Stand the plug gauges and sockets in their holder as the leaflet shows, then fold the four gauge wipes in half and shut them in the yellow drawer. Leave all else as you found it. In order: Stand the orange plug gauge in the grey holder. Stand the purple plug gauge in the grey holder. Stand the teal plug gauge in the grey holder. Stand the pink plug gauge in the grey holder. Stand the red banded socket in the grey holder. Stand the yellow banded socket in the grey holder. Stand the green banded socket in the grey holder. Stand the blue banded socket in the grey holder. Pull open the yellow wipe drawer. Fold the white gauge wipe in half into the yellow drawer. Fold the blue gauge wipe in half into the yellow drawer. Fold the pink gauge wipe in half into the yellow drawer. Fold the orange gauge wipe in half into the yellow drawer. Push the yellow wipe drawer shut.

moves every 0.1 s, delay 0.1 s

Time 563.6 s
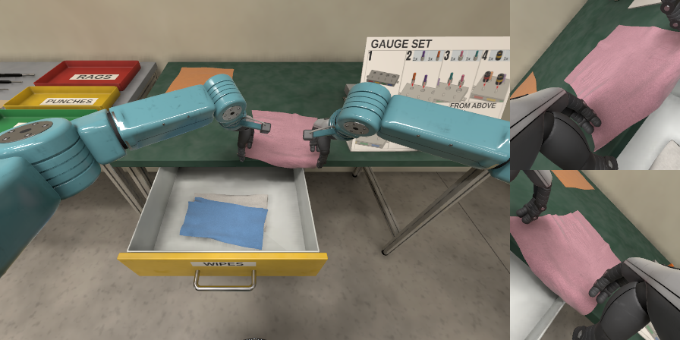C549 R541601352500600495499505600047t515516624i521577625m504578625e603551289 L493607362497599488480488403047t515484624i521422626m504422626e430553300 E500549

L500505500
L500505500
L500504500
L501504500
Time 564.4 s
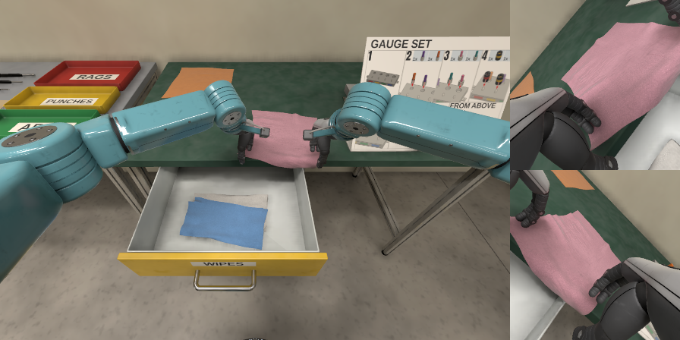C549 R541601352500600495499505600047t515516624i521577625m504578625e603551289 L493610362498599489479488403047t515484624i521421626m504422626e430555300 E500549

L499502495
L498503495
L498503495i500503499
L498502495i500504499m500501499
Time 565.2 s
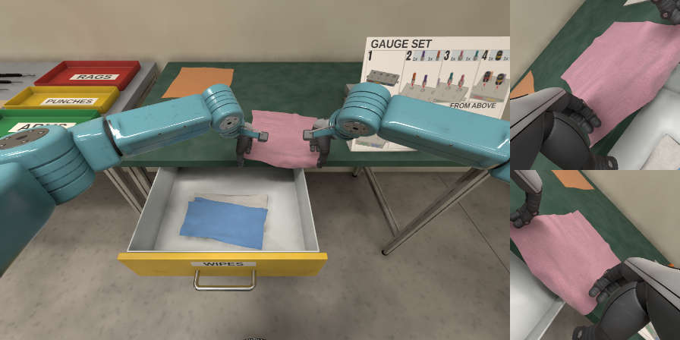C549 R541601352500600495499505600047t515516624i521577625m504578625e603551289 L492610359497599489479489403047t515484624i521422625m504422625e427555299 E500549

L499502496
L498502496m500500501
L498503495i500503500
L498503495i500504499
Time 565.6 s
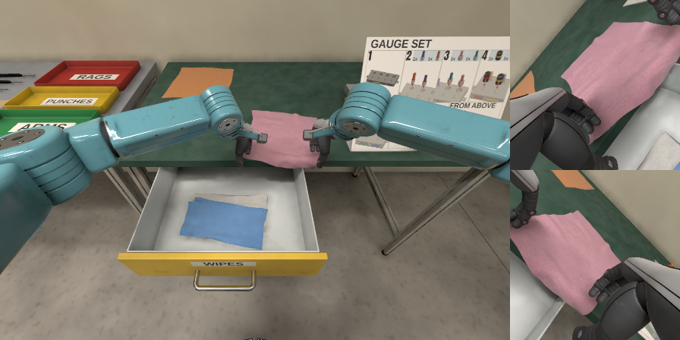C549 R541601352500600495499505600047t515516624i521577625m504578625e603551289 L491610357498599489479489403048t515484624i521419626m504423625e425555299 E500549

L499503495i500505499
L499503495i500506499
L498502495
L498502495i500500501
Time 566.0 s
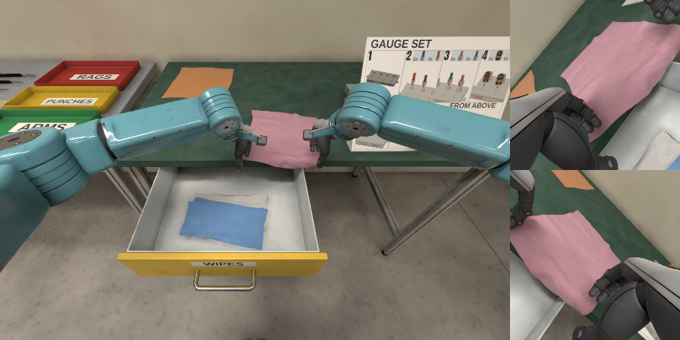C549 R541601352500600495499505600047t515516624i521577625m504578625e603551289 L491610356497599489479489403046t515484624i521425625m504421626e424556299 E500549

L498502495i500498500
Li500498500m500503499
hold
hold
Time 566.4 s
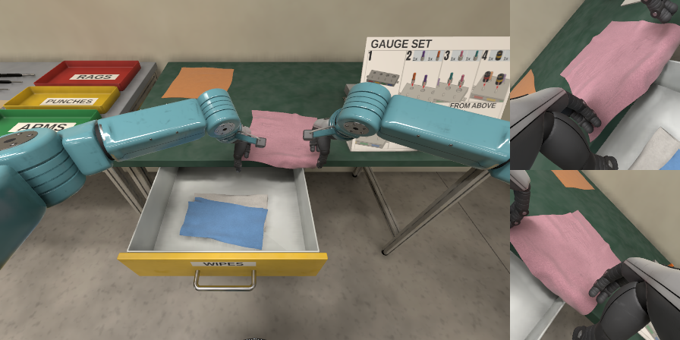C549 R541601352500600495499505600047t515516624i521577625m504578625e603551289 L491610355497599489479488403047t515484624i521423625m504422625e423556298 E500549

Lm500502500
Lm500500501
hold
R500501500503500500500t501503500i500499500m500499500 L500499500m500499500
R500504500508501500500t501507500i500496500m500498500 L500495500500500500500
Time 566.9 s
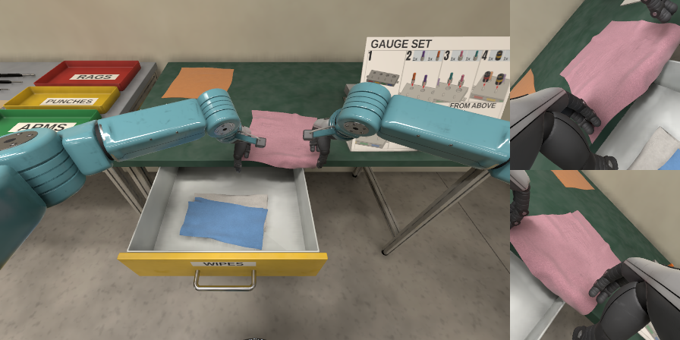C549 R541601352500600497499503600046t515517624i521577625m504578625e603551289 L491610354497599488479488403046t515484624i521422625m504424625e423556298 E500549

R500507501511501500500t500501500i500499500m500499500 L500492504502499500500i499501501m500499500
R500508502512500500500t500504500i500497500m500498500 L502493509503499499500
R499508502512500500500t500498500i500501500m500499500 L503496513503499499500
R499508503512500500500 L503497515503500499500i500500499
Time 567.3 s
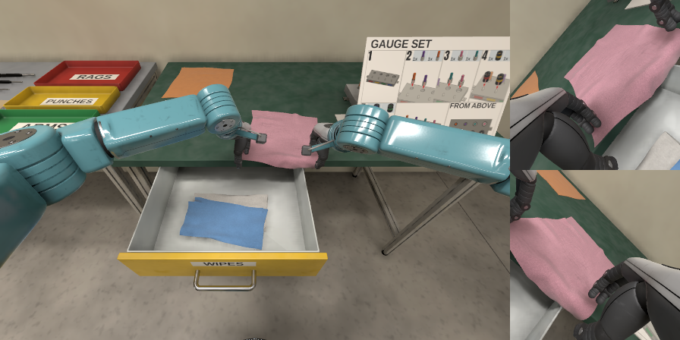C549 R541604353500599513500487599040t515520624i521574625m504576625e605555286 L491607358498600491480491402046t515484624i520423626m504423625e424555299 E500549

R500509503512500500500i500501500 L503497515503500499500e508495503
R500509503511500500500t500499500 L504497515503499499500
R500509504512500500500i500499500 L504498514503499500500
R500509504513500500500 L502501512503499500500
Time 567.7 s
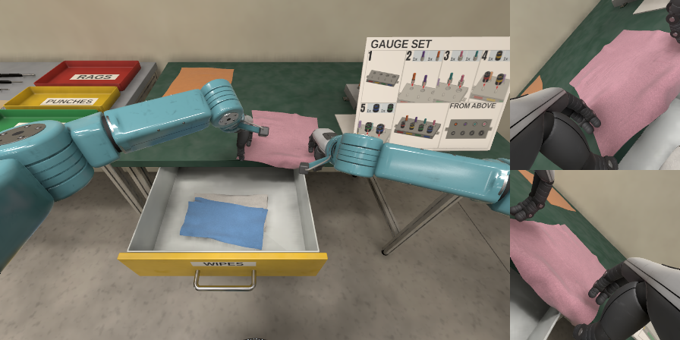C549 R541608355500595530500470595042t515518624i521575625m504575625e606560284 L493606364499600495481495402047t515484624i521423625m504423625e428554300 E500549

R500510504514500500500 L502502510503499500500
R499509505514500500500 L502502510503499499500
R499510505514500500500e497514495 L503502510
R499510506514500500500e497514495 L503502510502499500500
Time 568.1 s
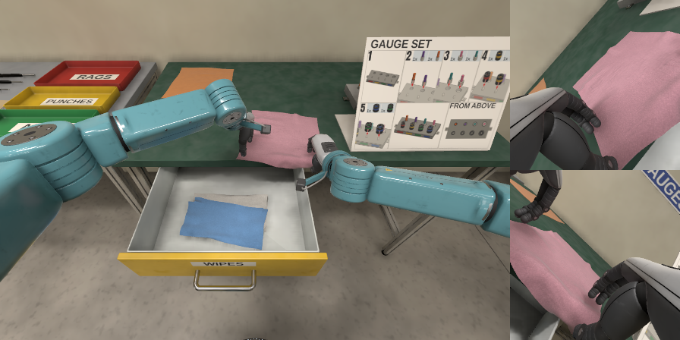C549 R541611358500588548500452588042t515518624i521575625m504575625e606567281 L493607369500600499482499402047t515484624i521423625m504423625e431554300 E500549

R500508504512500500500e497512496 L503502508502499500500
R500504502 L501501504
hold
hold
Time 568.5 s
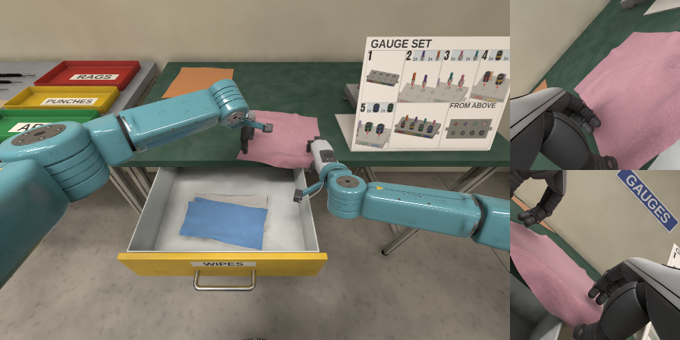C549 R541613360500582557500443582042t515518624i521575625m504575625e605570280 L494607371500600500483500401047t515484624i521423625m504423625e433554300 E500549

L500500500
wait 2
L501504499500498500500
L502507499500497500500
L502508499
L500506500500499500500
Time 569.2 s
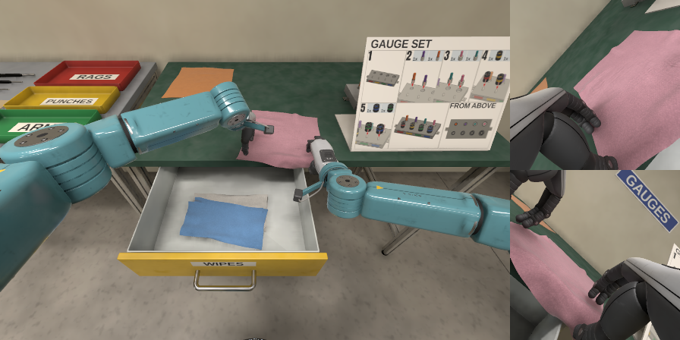C549 R541613360500582557500443582042t515518624i521575625m504575625e605570280 L495609370500600500486500401047t515484624i521423625m504423625e434556300 E500549

L499505500
L500504500
L500503500
hold
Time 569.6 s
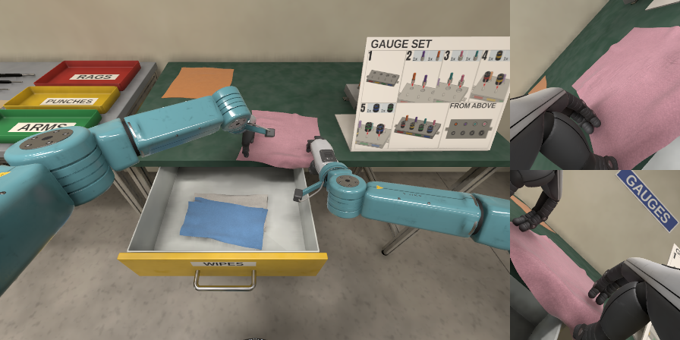C549 R541613360500582557500443582042t515518624i521575625m504575625e605570280 L495611370500600501486501401047t515484624i521423625m504423625e434556300 E500549

hold
Lt500498500m500501500
L500503501t501491499i500505500m500503499
Lt501481497i500511499m500506499
L500502502t502471493i500517497m500509498
L500502502t502472492i500516496m500510498
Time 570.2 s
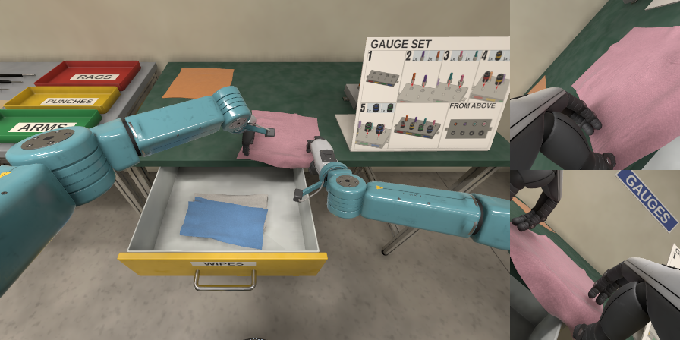C549 R541613360500582557500443582042t515518624i521575625m504575625e605570280 L495611371500600500486500401023t516469622i521433624m504428624e434556300 E500549

R500500500 L500501502t502483495i500512497m500509498
Lt500496500i500504500m500507500
L501500501t499503503i500501501
Lt499505503i500500501
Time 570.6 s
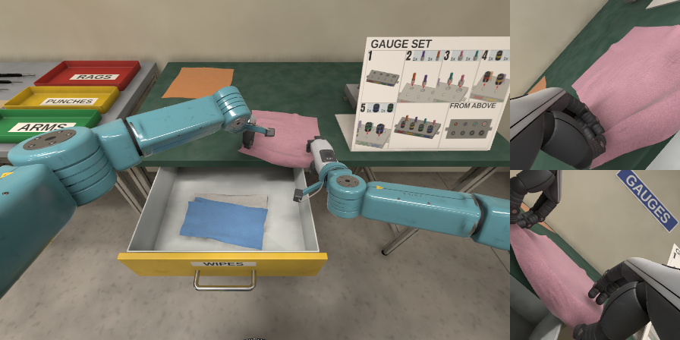C549 R541613360500582557500443582042t515518624i521575625m504575625e605570280 L495611371500600500486500401002t517456619i521441623m504438623e435556300 E500549

L500500502t499505503m500501501
Lt500506502i500498501m500499501
L500501502t499510503i500495502m500498502
Li501494502
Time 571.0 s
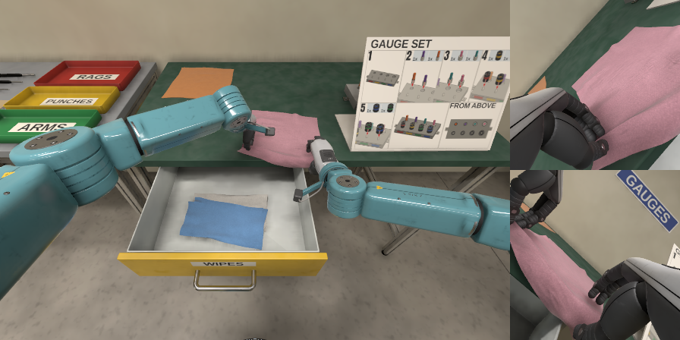C549 R541613360500582557500443582042t515518624i521575625m504575625e605570280 L495611372500600501486501401009t516463623i521441624m504439624e435556300 E500549

L500501502t499504502i501497502m500499502
Lt500499501i500499501m500499501
L500502502t501493499i500503500m500501500
Lt501490497i500505498m500503499
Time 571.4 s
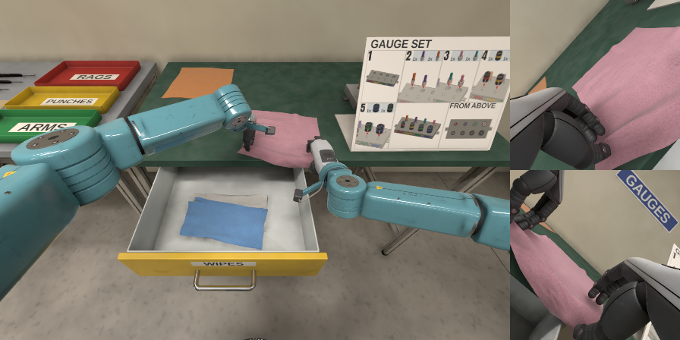C549 R541613360500582557500443582042t515518624i521575625m504575625e605570280 L495611373500600500486500401012t515466624i521440625m504439625e436556300 E500549

Lt501493498i500503499m500502499
L500502500t500498500i500501500m500501500
Lt500502501i500499501m500499501
Lt499503501i500498501
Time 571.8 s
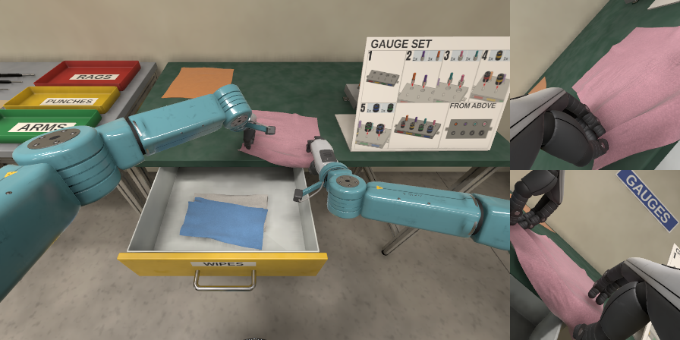C549 R541613360500582557500443582042t515518624i521575625m504575625e605570280 L495611373500600501486501401005t516461623i521442625m504440625e436556300 E500549

hold
Lt500499500i500501500m500501500
hold
L500503500t501494498i500504499m500503499
Lt501488495i499508497m500505498
L500502500t502480492i499513495m500507498
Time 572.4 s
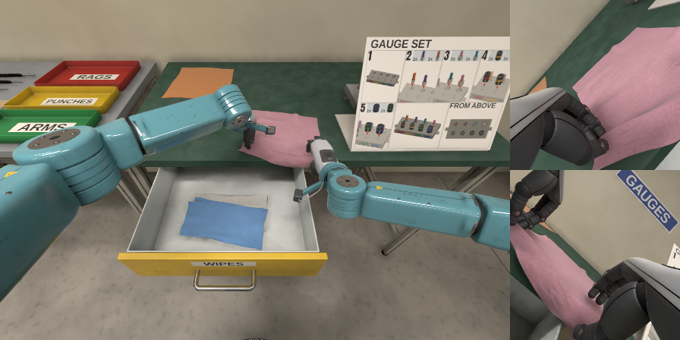C549 R541613360500582557500443582042t515518624i521575625m504575625e605570280 L495611373500600501486501401000t516458622i521443624m504443624e436556300 E500549

Lt502479491i499514494m500506498
Lt503480491i499514494m500505498
L499501500t502479490i499515494m501505498
Li500516494
Lm501505498
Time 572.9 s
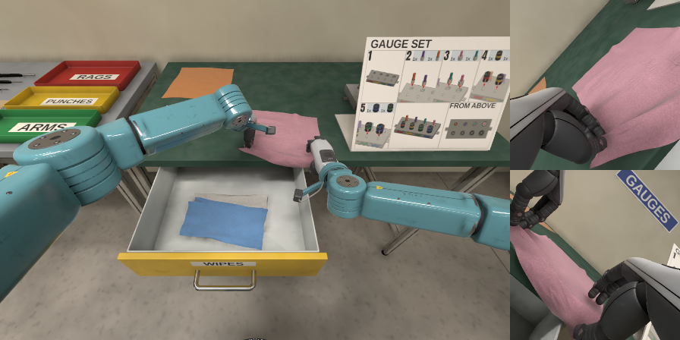C549 R541613360500582557500443582042t515518624i521575625m504575625e605570280 L495611373500600501486501401000t516456622i520444624m504445624e436556300 E500549

Lm500506497
Lt502478489i498516493
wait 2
R500502501501500500500t500502500i500498500m500497500
R501504503t500505500m500499500
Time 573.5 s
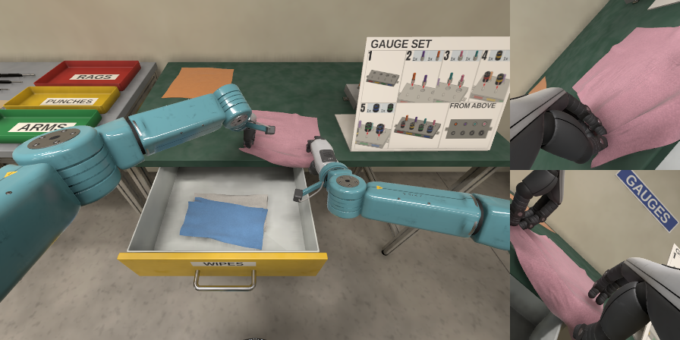C549 R541613360500582558500442582041t515519624i521574625m504575625e605570280 L495611373500600501486501401000t517456622i522444625m504447623e436556300 E500549

R501505503502500500500t500502500m500498500
R500503503t500502500
R500502501502500500500t500508498i500495499m500496499
R500501501502500500500t500502500i500499500m500498500
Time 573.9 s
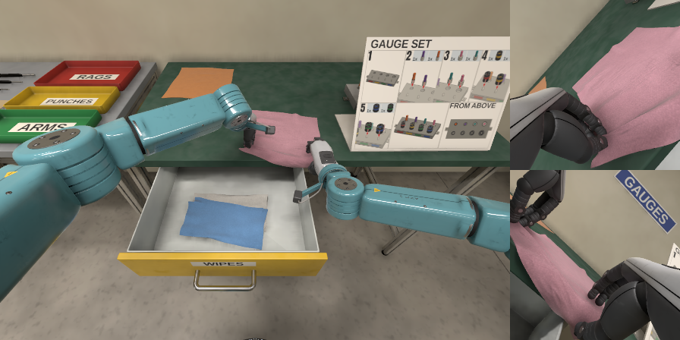C549 R541614361500580560500440580034t515523624i521572625m504572625e604571280 L495611373500600501486501401000t517456622i522444625m504447623e436556300 E500549

Rt500503500i500499500
R500501501t500508499i500495500m500497500
Rt501514497i500491499m500495499
Rt501512497
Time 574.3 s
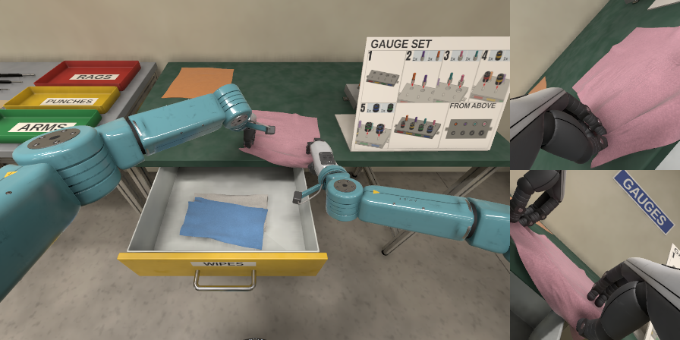C549 R541615361500580560500440580027t515528624i521568625m504570625e604572280 L495611373500600501486501401000t517456622i522444625m504447623e436556300 E500549

Rt501508498i500495499
Rt501506498
R500501501501500500500t500503500i500499500m500498500
Rt500499500i500501500m500501500
R500500501498500500500t500504500i500498500m500499500
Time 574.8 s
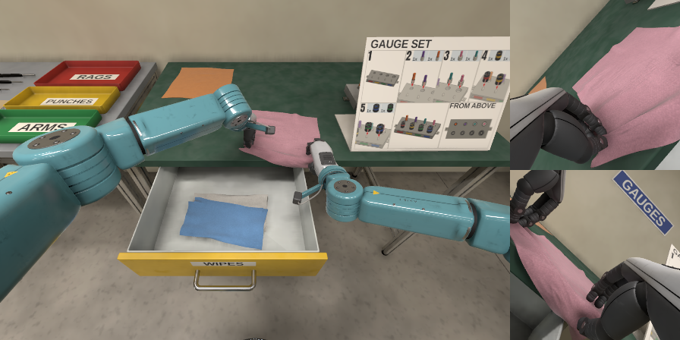C549 R541614361500579561500439579025t515528624i521567625m504569625e604572280 L495611373500600501486501401000t517456622i522444625m504447623e436556300 E500549

R500499501496500500500t501512497i499492498m500496499
R500498500495500500500t502520494i499487496m500493498
R500498500495500500500t503526490i499483494m500491497
R500498500494500500500t503526490
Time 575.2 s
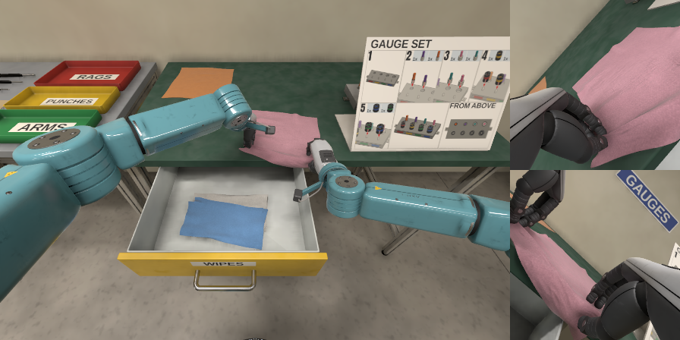C549 R541614360500583556500444583018t515531623i521563624m504566624e604570280 L495611373500600501486501401000t517456622i522444625m504447623e436556300 E500549

R500498501494500500500m500493498
R500498502493500500500t502520493i500488497
R500498501494500500500t502522492i500487496m500495499
R500499501496500500500t502524491i500486496m500494499
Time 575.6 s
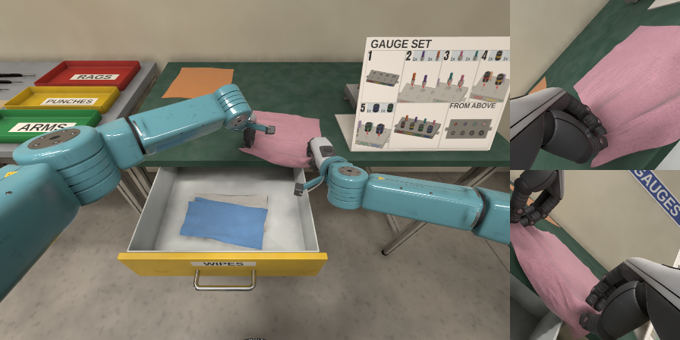C549 R541613360500587549500451587011t516534623i521560624m504561623e605568281 L495611373500600501486501401000t517456622i522444625m504447623e436556300 E500549

Rt502523491m500495499
Rt501521492i499488496
Rt501519494i499490497m500496499
R500501500500500500500t501517494i499491497
R500501500503500500500t501512496i500495498m500499500
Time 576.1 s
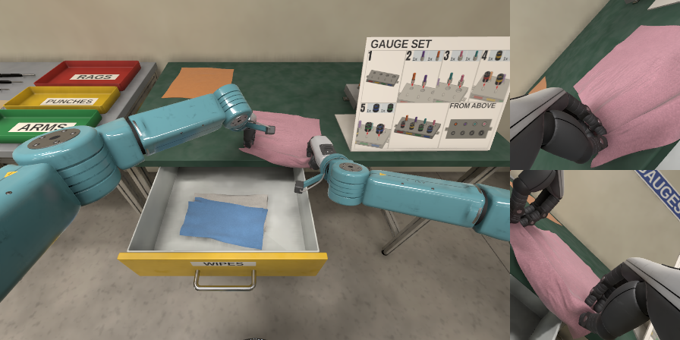C549 R541613360500588548500452588010t516534624i521558624m504560624e605567282 L495611373500600501486501401000t517456622i522444625m504447623e436556300 E500549

R500500499506500500500t500503499i500501500m500502501
R501500498508500500500t499496500i500505501m500504501
R500500499508500500500t499494500i500507501m500504501
R500502500507500500500t499488501i500511501m500508501
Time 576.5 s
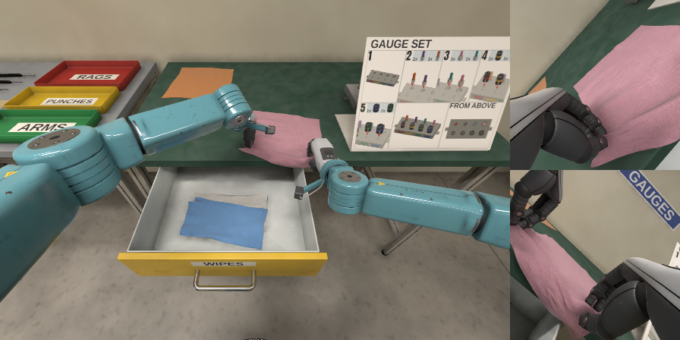C549 R541613360500582557500443582017t515531624i521562625m504564625e605570280 L495611373500600501486501401000t517456622i522444625m504447623e436556300 E500549

R500503502505500500500t500496501i500504501m500503501
R500505503t500494500i500506500m500506500e498501501
R500505504501500500500t500499500i500501500m500502500
R500504504502500500500t500496500i500504500m500504500
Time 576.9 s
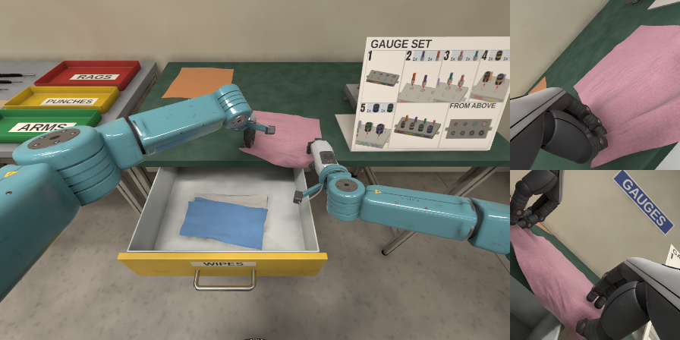C549 R541614361500580561500439580031t515524624i521570625m504570625e604571280 L495611373500600501486501401000t517456622i522444625m504447623e436556300 E500549

R500504503502500500500t500499500i500501500m500501500
R500503502502500500500
R500502502502500500500m500499500
hold
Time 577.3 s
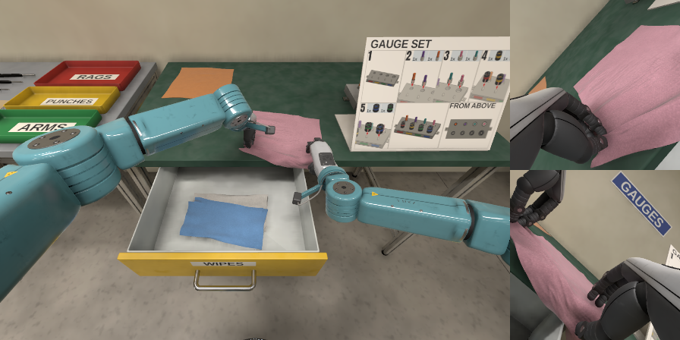C549 R541615362500578563500437578034t515522624i521571625m504571625e603573279 L495611373500600501486501401000t517456622i522444625m504447623e436556300 E500549

Rt501501500
Rt501502500
Rm501500500
hold
R500501502498500500500i500498500m500499500
R500500502495500500500t501507499i500495499m500497499
R500498503493500500500t501514497i500491498m500495499
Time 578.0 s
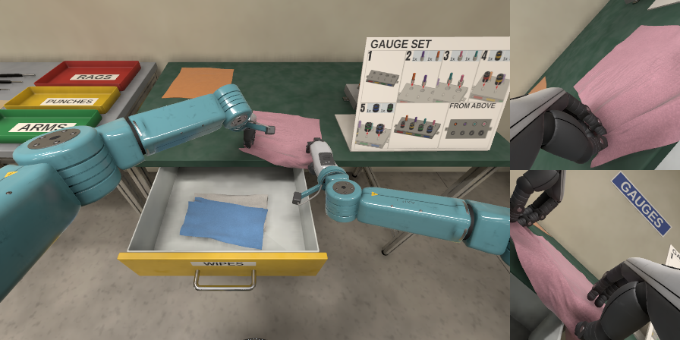C549 R541615362500579561500439579033t515522624i521570625m504570625e604572280 L495611373500600501486501401000t517456622i522444625m504447623e436556300 E500549

R500498503492500500500t502521495i500487497m500493498
R500498502491500500500t502526493i500486496m500492498
R500497502490500501500i500487496
R500497503489500500500t502526492i499487496m500492498
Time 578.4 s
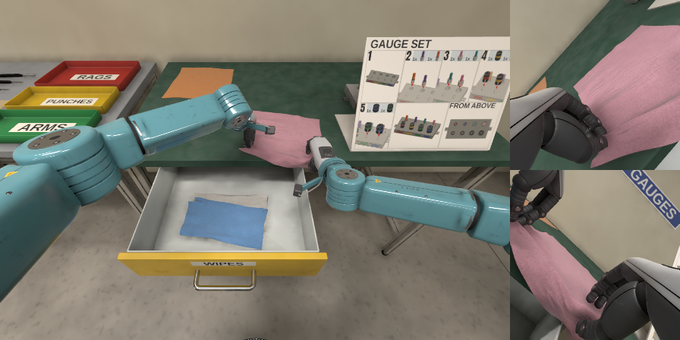C549 R541614362500586551500449586026t515525624i521564624m504568625e604569282 L495611373500600501486501401000t517456622i522444625m504447623e436556300 E500549

R500497503488500500500m500492498
R500498503487500500500i499488497m500492498e498484509
R501498503487500500500
R501498503486500500500m501492498
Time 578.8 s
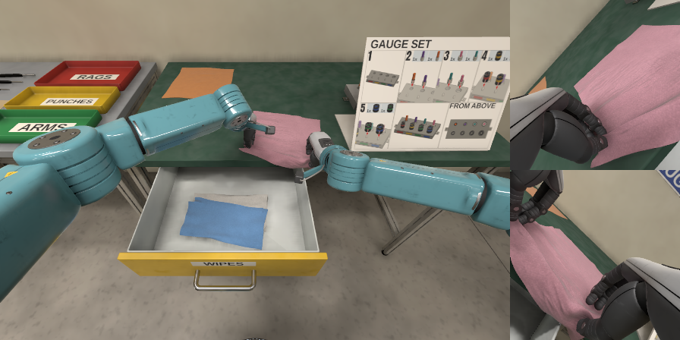C549 R541613362500593536500464593020t515527624i520561624m504564624e603563285 L495611373500600501486501401000t517456622i522444625m504447623e436556300 E500549

R501498504486500500500t502522493i500491497
R500499503488500500500t502520495i500492498m500495499
R500500503t501515496i500496499
Rt501510498i500499501m500499501
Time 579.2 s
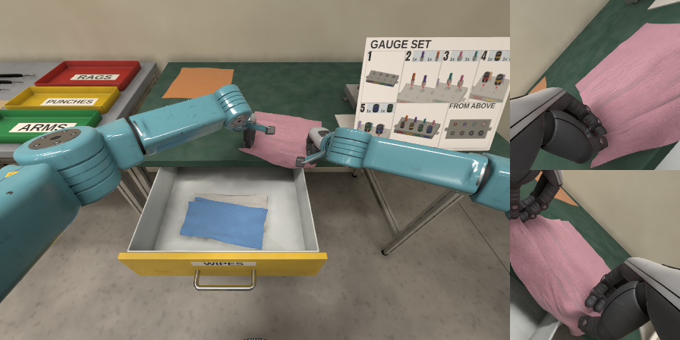C549 R541612362500598521500479598014t515530624i521557623m504560623e602559288 L495611373500600501486501401000t517456622i522444625m504447623e436556300 E500549

Rt501506499i500502501m500501501
Rt501507499m500500501
R500501502499500500500
R500500503493500500500
R500499503488500500500t501509498i500499500
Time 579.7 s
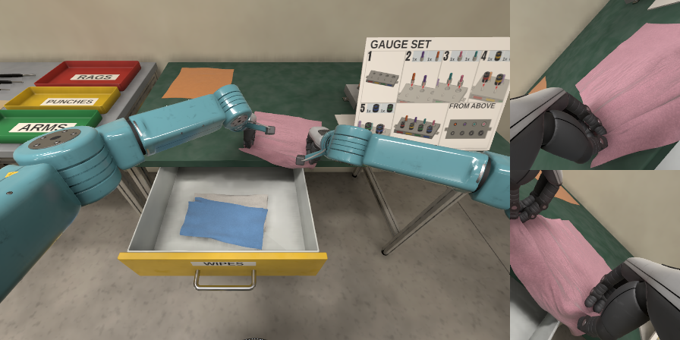C549 R541612362500598520499480598015t515529625i521558624m504560624e601558288 L495611373500600501486501401000t517456622i522444625m504447623e436556300 E500549

R500499503487500500500t501512497i500497499m500498500
R500499503488500500500t501513497i500496499
R500500503491500500500t501513496i500496499m500497499
R500500502495500500500t501513496i500497499m500496499
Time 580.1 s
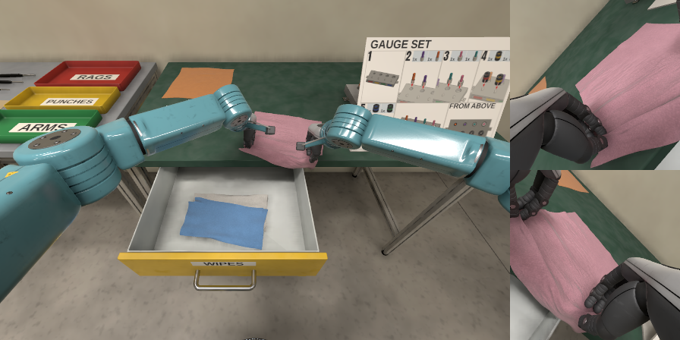C549 R541611362500600502499498600010t515533624i521555623m504560625e598555291 L495611373500600501486501401000t517456622i522444625m504447623e436556300 E500549

R500500502497500500500t501514496i500497499
Rm500497499
Rt501513496i500497499m500497499
Rt502514495i500496499m500497499
